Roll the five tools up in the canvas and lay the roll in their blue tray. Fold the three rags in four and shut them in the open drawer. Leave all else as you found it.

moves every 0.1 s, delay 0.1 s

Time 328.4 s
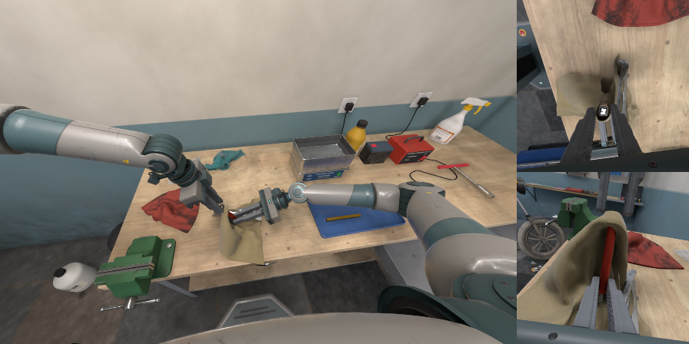C549 R476659330410540482480500598014e615609318 L468632328531595505481501598027e369539307 E492548

L501504499
L502504499
L502504499
L502504499
L501505499
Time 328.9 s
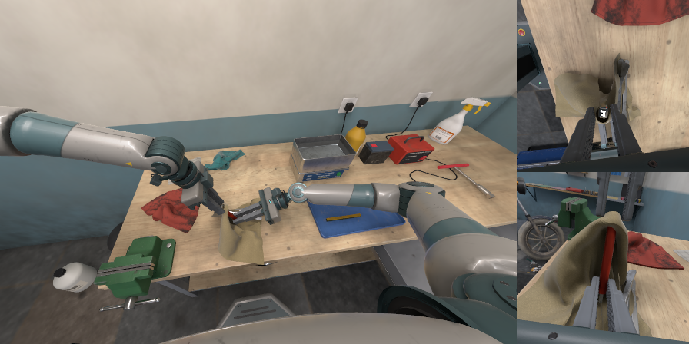C549 R476659330410540482480500598014e615609318 L468634328531595505481501598027e370540308 E492548

L501505499
L502505499
L502504499
L502505499
L502505499
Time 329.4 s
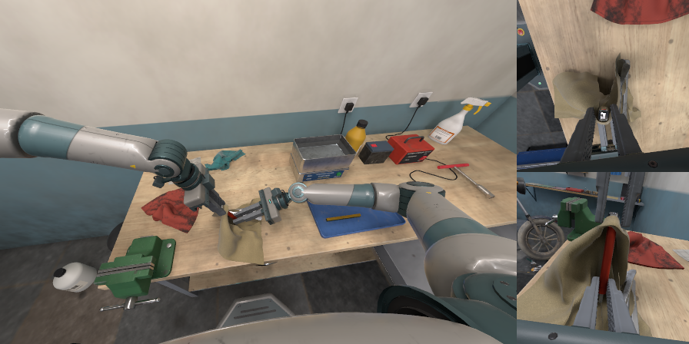C549 R476659330410540482480500598014e615609318 L469636328531595505481501598027e371542309 E492548

L502505499
L502505499
L502505499
L502505499
L502505499
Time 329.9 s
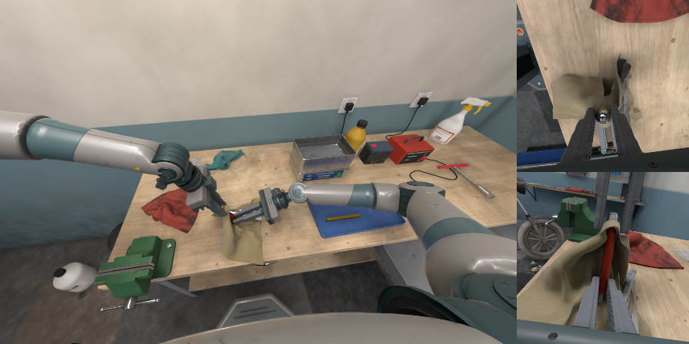C549 R476660330410540482480500598014e615609318 L470639328531595505481501598027e371544310 E492548

L502505499
L501504499
L501504499
L501504499e502502502
L502505499e503502503
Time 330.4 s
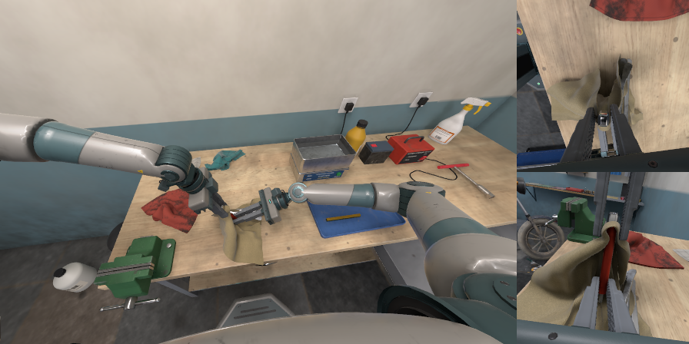C549 R476660330410540482480500598014e615609318 L471641328531595505481501598027e372546311 E492548

L502504499e503501503
L502504499
L501504499
L501504499
L501503499
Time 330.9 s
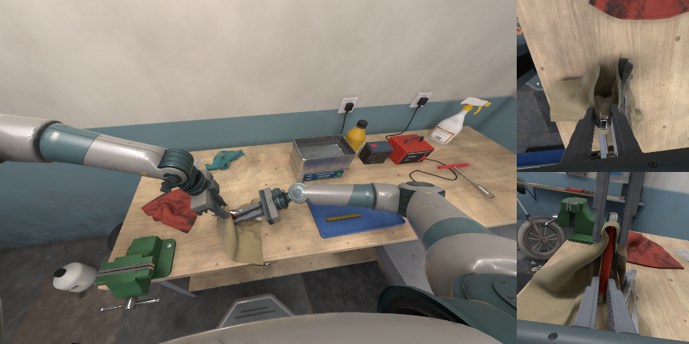C549 R476660330410540482480500598014e615609318 L471643328531595505481501598027e373547312 E492548

L501503499
L501502499
L501502499
L501502499
hold
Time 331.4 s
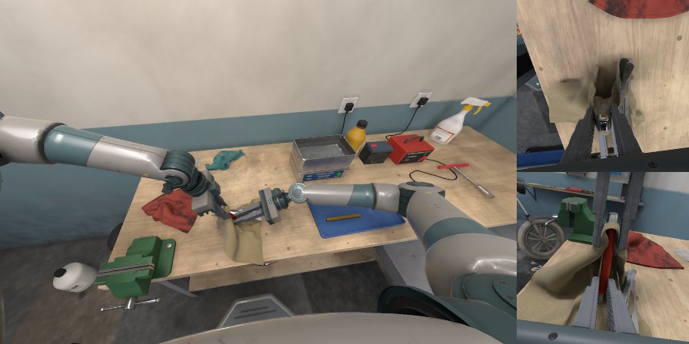C549 R476660330410540482480500598014e615609318 L472644329531595505481501598027e374548312 E492548

hold
hold
hold
hold
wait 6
L500500499500500500496
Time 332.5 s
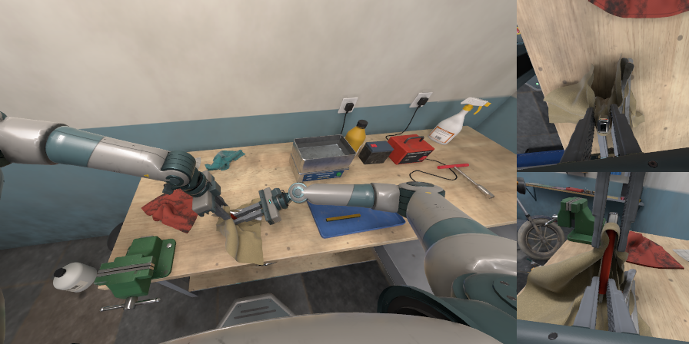C549 R476660330410540482480500598014e615609318 L472645329531595505481500598027e374548312 E492548

hold
L500500499500500500496
hold
L500499498500500500496
hold
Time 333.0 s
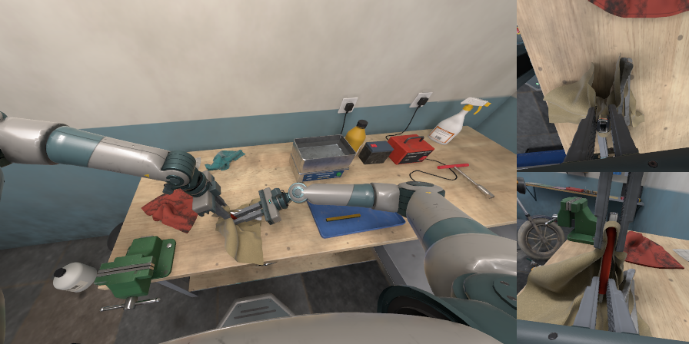C549 R476660330410540482480500598014e615609318 L472645329531595505481501598021e374548312 E492548

hold
hold
L500500498500500500496
hold
hold
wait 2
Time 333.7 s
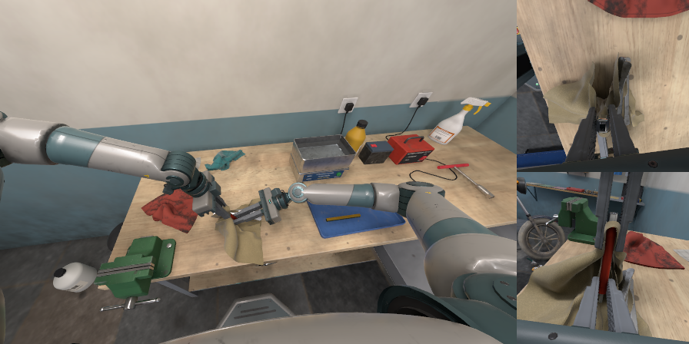C549 R476660330410540482480500598014e615609318 L472645329531595506481500598019e374548312 E492548

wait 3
R499498499500500500515
hold
hold
L500498499500500500506
R500500498
hold
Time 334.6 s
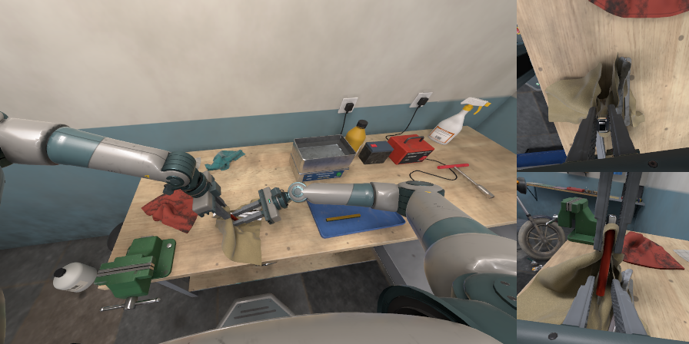C549 R476659330410540482480500598029e615609318 L472645328531595505481501598019e374549312 E492548

L500498499
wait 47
R505496500
R509493501
R515490502
R517489502
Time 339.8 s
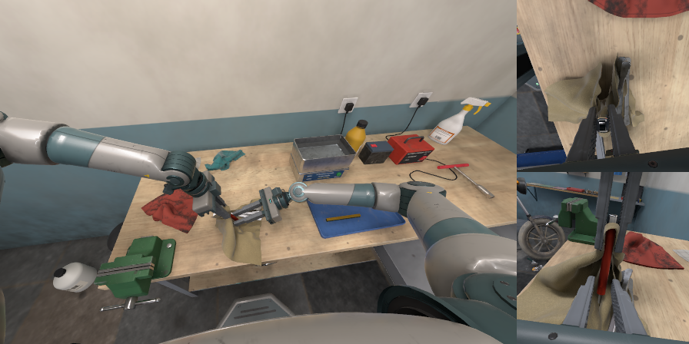C549 R477659330410540482480500598029e616608318 L472645329531595505481501598019e374548312 E492548

R517490502
R515492501500500500496
R512495499501500498500
R510498497501500496495
R508500495502500491500
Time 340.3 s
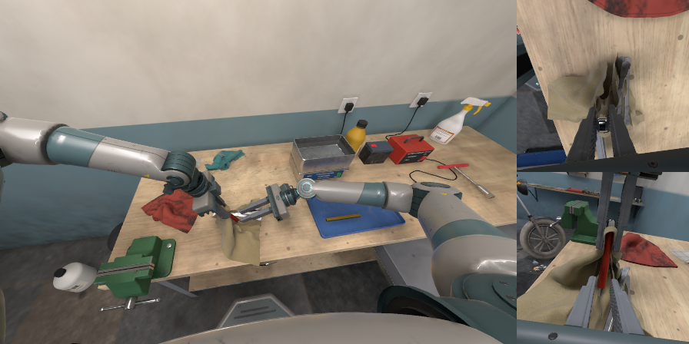C549 R484656331410541482480500598025e621606315 L472645329531595505481501598019e374548312 E492548

R507501492503500487497e498462525
R507501490504500483500
R507501488504500481496
R506501487504500481500
R505501488503501481497
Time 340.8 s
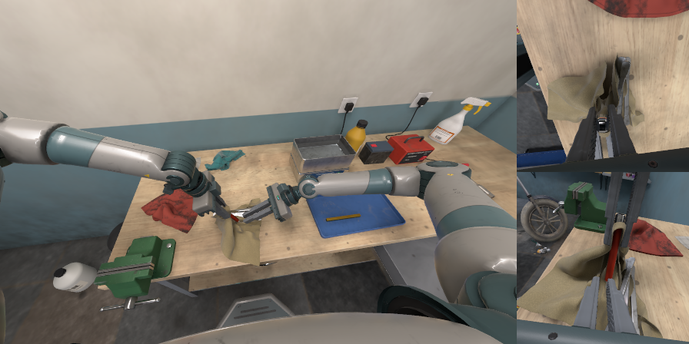C549 R487656328419557484480499598013e621591324 L472645329531595505481501598019e374548312 E492548

R505502490503501484500
R504501493503501487500e486488514
R503501495502500492500e490491510
Re493493507
hold
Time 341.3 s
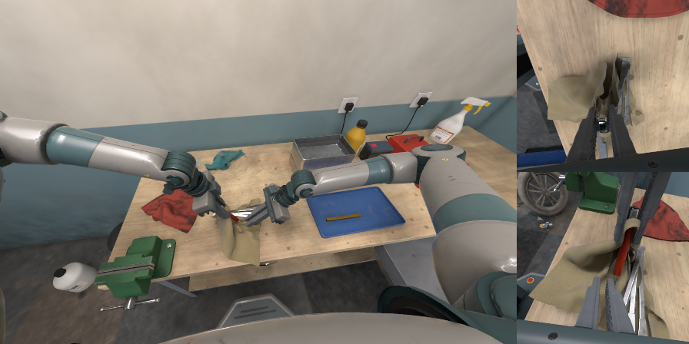C549 R489657325433573488481499598010e616584330 L472645329531595505481501598019e374548312 E492548

hold
R499498501499500503504
R497498502498500508508
R496497505497500513500
R496497506497500516504
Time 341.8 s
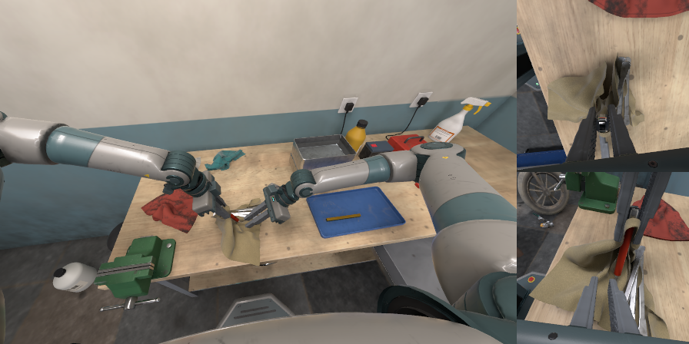C549 R489657325432572487481500598018e616584330 L472645329531595505481501598019e374548312 E492548

R496497508497500518500
R495497509496500519504
R495497510496501519500
R494496509497501518505
R494496506498501516500
